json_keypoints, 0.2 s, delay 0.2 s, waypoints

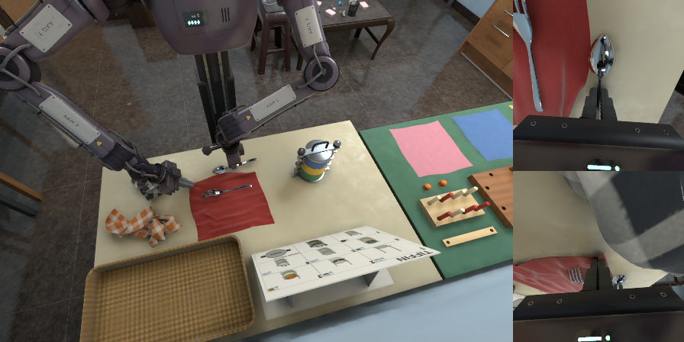R 357 -186 21, 0 57 -82, -100 0 -1, 1. L 307 -6 14, 0 0 -100, -100 -3 0, 6. Base. Camera 827 -47 844, -49 13 -86, 24 97 1
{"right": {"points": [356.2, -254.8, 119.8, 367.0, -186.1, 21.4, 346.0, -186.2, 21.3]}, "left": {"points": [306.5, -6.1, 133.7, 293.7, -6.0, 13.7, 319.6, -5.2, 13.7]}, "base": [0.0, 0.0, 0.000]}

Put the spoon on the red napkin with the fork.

{"right": {"points": [356.2, -253.7, 119.9, 366.8, -185.4, 21.3, 346.8, -185.5, 21.1]}, "left": {"points": [306.1, -5.5, 152.5, 296.4, -5.3, 32.5, 316.3, -4.8, 32.5]}, "base": [-0.6, 0.0, 0.000]}
